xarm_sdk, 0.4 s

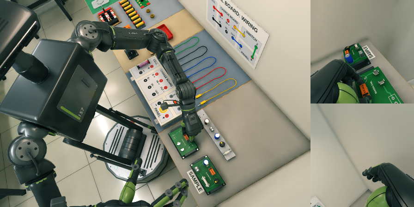R 463 -174 1279, 20 90 -39, 98 -16 13, 96, tips 15 -12 123, 21 106 124, 4 106 125, -13 107 122, -28 104 102. L 449 29 847, -16 -27 -95, -68 73 -9, 10, tips 17 -31 123, 15 -67 126, 6 -45 63, -10 -43 56, -22 -42 51. Camera 558 -192 1749, -30 34 -89, 94 29 -20
right.set_servo_cartesian([463.3, -173.6, 1278.8, 160.9, -65.8, 98.3])
right.set_gripper_position(850)
right.move_thumb(14.9, -12.0, 123.1)
right.move_index(21.1, 105.6, 124.2)
right.move_middle(3.9, 106.3, 125.3)
right.move_ring(-12.5, 106.7, 121.6)
right.move_little(-28.1, 104.3, 102.2)
left.set_servo_cartesian([449.1, 28.7, 846.6, -174.5, -17.8, -138.5])
left.set_gripper_position(92)
left.move_thumb(17.5, -30.6, 122.8)
left.move_index(14.7, -67.1, 125.9)
left.move_middle(6.2, -44.8, 63.4)
left.move_ring(-9.9, -42.9, 56.4)
left.move_little(-21.7, -41.7, 51.2)

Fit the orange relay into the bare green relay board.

right.set_servo_cartesian([464.3, -173.4, 1278.4, 161.0, -65.8, 98.2])
left.set_servo_cartesian([448.1, 30.0, 834.6, -174.9, -17.7, -138.3])
left.set_gripper_position(3)
left.move_thumb(21.6, -70.8, 101.6)
left.move_index(25.6, -18.3, 97.7)
left.move_middle(6.2, -44.7, 62.4)
left.move_ring(-10.8, -42.9, 55.5)
left.move_little(-21.0, -40.8, 51.9)
